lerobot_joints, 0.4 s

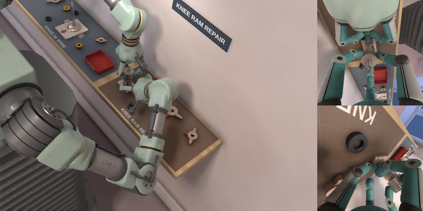R joints 32 24 -32 103 99 -98 -10, 480 -43 829, 9 68 -72, 8 72 69, 17, tips 0 11 140, 16 10 109, -16 9 109. L joints 101 9 -114 92 124 -80 123, 479 -5 900, 0 0 -100, -94 -35 0, 32, tips 0 23 146, 23 -13 146, -20 -10 145. Torso joints 353. Base. Camera -84 -648 1814, 48 40 -79, 75 -65 12
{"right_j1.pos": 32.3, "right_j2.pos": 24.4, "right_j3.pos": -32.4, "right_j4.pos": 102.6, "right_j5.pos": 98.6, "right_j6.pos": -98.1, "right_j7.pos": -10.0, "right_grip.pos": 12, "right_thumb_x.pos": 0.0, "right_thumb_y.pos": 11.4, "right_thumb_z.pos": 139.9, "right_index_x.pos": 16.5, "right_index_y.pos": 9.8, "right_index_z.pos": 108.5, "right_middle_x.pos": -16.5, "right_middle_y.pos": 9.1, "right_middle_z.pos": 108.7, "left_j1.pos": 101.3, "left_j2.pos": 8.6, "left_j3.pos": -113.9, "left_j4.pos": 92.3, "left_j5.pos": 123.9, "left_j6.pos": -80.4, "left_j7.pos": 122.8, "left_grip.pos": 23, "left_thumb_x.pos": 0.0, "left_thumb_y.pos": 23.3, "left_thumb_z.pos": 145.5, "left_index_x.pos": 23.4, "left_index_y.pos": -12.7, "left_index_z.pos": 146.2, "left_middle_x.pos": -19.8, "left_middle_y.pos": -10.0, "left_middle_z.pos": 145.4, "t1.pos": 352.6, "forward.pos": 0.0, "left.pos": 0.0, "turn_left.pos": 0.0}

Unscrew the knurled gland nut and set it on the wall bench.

{"right_j1.pos": 31.5, "right_j2.pos": 23.5, "right_j3.pos": -33.1, "right_j4.pos": 100.7, "right_j5.pos": 96.9, "right_j6.pos": -98.3, "right_j7.pos": -11.1, "right_grip.pos": 23, "right_thumb_x.pos": 0.0, "right_thumb_y.pos": -36.2, "right_thumb_z.pos": 157.4, "right_index_x.pos": 16.5, "right_index_y.pos": 9.9, "right_index_z.pos": 109.1, "right_middle_x.pos": -16.6, "right_middle_y.pos": 9.1, "right_middle_z.pos": 108.7, "left_j1.pos": 99.6, "left_j2.pos": 9.1, "left_j3.pos": -111.5, "left_j4.pos": 91.7, "left_j5.pos": 123.4, "left_j6.pos": -82.9, "left_j7.pos": 111.3, "left_grip.pos": 29, "left_thumb_x.pos": 0.0, "left_thumb_y.pos": 29.1, "left_thumb_z.pos": 145.8, "left_index_x.pos": 28.1, "left_index_y.pos": -15.2, "left_index_z.pos": 146.2, "left_middle_x.pos": -24.6, "left_middle_y.pos": -12.3, "left_middle_z.pos": 146.1, "t1.pos": 352.0, "forward.pos": 0.2, "left.pos": 0.2, "turn_left.pos": 0.0}
